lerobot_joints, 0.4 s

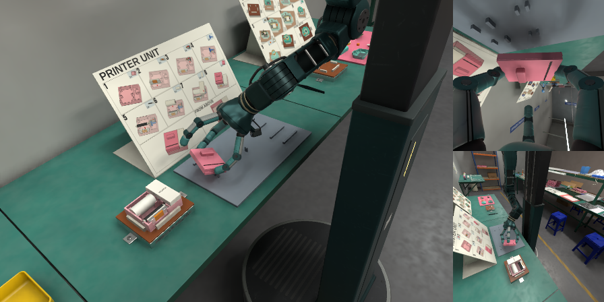R joints -84 -27 110 -46 -71 -16, 219 256 96, 33 74 -59, -70 61 38, 98, tips 0 -53 152, 49 29 152, -54 31 152. Torso joints 811. Base. Camera -254 681 590, 54 -58 -62, -77 -64 -7
{"j1.pos": -83.8, "j2.pos": -27.3, "j3.pos": 110.3, "j4.pos": -45.7, "j5.pos": -70.7, "j6.pos": -16.3, "grip.pos": 66, "thumb_x.pos": 0.0, "thumb_y.pos": -52.9, "thumb_z.pos": 152.2, "index_x.pos": 49.5, "index_y.pos": 28.6, "index_z.pos": 152.2, "middle_x.pos": -53.9, "middle_y.pos": 31.1, "middle_z.pos": 152.5, "t1.pos": 811.1, "forward.pos": 0.0, "left.pos": 0.0, "turn_left.pos": 0.0}

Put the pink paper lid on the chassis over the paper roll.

{"j1.pos": -76.9, "j2.pos": -11.5, "j3.pos": 104.8, "j4.pos": -37.6, "j5.pos": -70.6, "j6.pos": -42.0, "grip.pos": 56, "thumb_x.pos": 0.0, "thumb_y.pos": -41.2, "thumb_z.pos": 151.0, "index_x.pos": 35.5, "index_y.pos": 20.1, "index_z.pos": 151.3, "middle_x.pos": -54.3, "middle_y.pos": 31.5, "middle_z.pos": 152.7, "t1.pos": 811.1, "forward.pos": 0.0, "left.pos": 0.0, "turn_left.pos": 0.0}
